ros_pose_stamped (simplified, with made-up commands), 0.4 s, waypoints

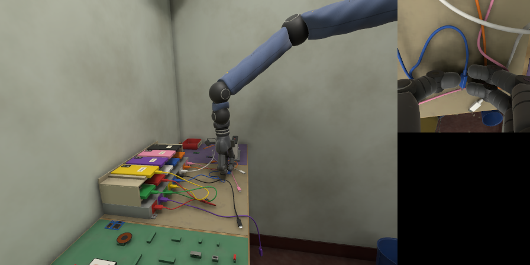R 810 -273 811, -6 -5 -100, 11 -99 4, 9, tips 0 -16 159, 15 15 160, -15 15 160. Base. Camera 495 499 1200, 49 -84 -23, -87 -49 -5
pose: {position: {x: 0.8104, y: -0.2730, z: 0.8109}, orientation: {x: 0.998, y: 0.055, z: -0.029, w: 0.022}}
gripper: {position: 0.0088}
thumb: {thumb_x: 0.0000, thumb_y: -0.0162, thumb_z: 0.1585}
index: {index_x: 0.0152, index_y: 0.0152, index_z: 0.1601}
middle: {middle_x: -0.0152, middle_y: 0.0149, middle_z: 0.1605}
base: {forward: 0.0000, left: 0.0000, turn_left: 0.000}

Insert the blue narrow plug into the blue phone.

pose: {position: {x: 0.8123, y: -0.2683, z: 0.8194}, orientation: {x: 0.999, y: -0.038, z: -0.032, w: 0.020}}
gripper: {position: 0.0069}
thumb: {thumb_x: 0.0000, thumb_y: -0.0142, thumb_z: 0.1581}
index: {index_x: 0.0152, index_y: 0.0141, index_z: 0.1596}
middle: {middle_x: -0.0152, middle_y: 0.0131, middle_z: 0.1600}
